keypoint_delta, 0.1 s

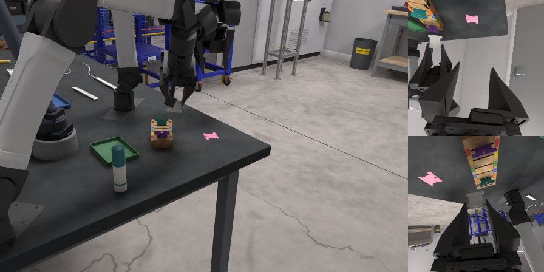R -57 306 818, -12 83 54, -99 -7 -10, 37. L 42 253 945, 15 57 -81, 99 -6 15, 60. Camera 409, 2 44 90, 100 -5 0

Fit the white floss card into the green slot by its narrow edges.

R472495509502517463522523464 L510493515504497501504503502
